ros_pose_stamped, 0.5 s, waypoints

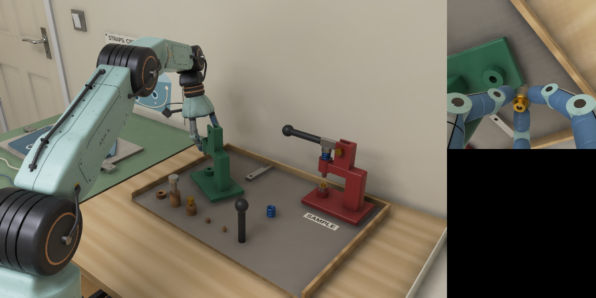R 589 162 95, -8 -24 -97, 97 19 -13, 16, tips 0 -17 146, 14 8 146, -14 8 146. Base. Camera -285 -564 653, 71 54 -45, 59 -81 -3
pose: {position: {x: 0.5891, y: 0.1618, z: 0.0954}, orientation: {x: 0.625, y: 0.771, z: -0.118, w: 0.043}}
gripper: {position: 0.0165}
thumb: {thumb_x: 0.0000, thumb_y: -0.0170, thumb_z: 0.1458}
index: {index_x: 0.0136, index_y: 0.0078, index_z: 0.1462}
middle: {middle_x: -0.0137, middle_y: 0.0083, middle_z: 0.1459}
base: {forward: 0.0000, left: 0.0000, turn_left: 0.000}

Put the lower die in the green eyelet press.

pose: {position: {x: 0.5787, y: 0.1521, z: 0.0900}, orientation: {x: 0.626, y: 0.771, z: -0.109, w: 0.041}}
gripper: {position: 0.0020}
thumb: {thumb_x: 0.0000, thumb_y: -0.0058, thumb_z: 0.1402}
index: {index_x: -0.0023, index_y: -0.0013, index_z: 0.1371}
middle: {middle_x: 0.0007, middle_y: -0.0007, middle_z: 0.1373}
base: {forward: 0.0000, left: 0.0001, turn_left: 0.000}
